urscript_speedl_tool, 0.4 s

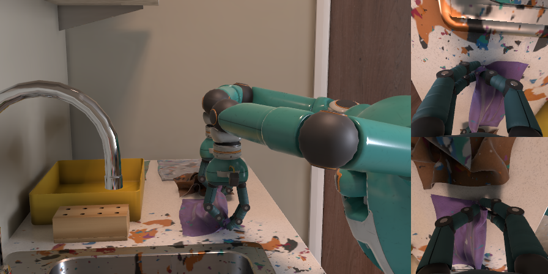R 30 388 1284, 1 100 0, 99 -1 12, 0, tips 0 -7 143, 12 8 145, -12 9 145. L 43 387 1054, -1 100 1, -99 -1 -10, 0, tips 0 6 143, 12 -6 145, -12 -6 145. Base. Camera 412, 0 18 98, 100 1 0

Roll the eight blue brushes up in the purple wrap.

speedl(in_tool([0.000, -0.004, -0.034, 0.00, 0.00, 0.00]), a=5) # right
rq_move(255) # right
set_thumb([0.000, 0.000, 0.000]) # right
set_index([0.000, 0.000, 0.000]) # right
set_middle([0.000, 0.000, 0.000]) # right
speedl(in_tool([0.003, 0.001, -0.034, 0.00, 0.00, 0.00]), a=5) # left
rq_move(255) # left
set_thumb([0.000, 0.000, 0.000]) # left
set_index([0.000, 0.000, 0.000]) # left
set_middle([0.000, 0.000, 0.000]) # left
set_base([0.000, 0.000, 0.000])
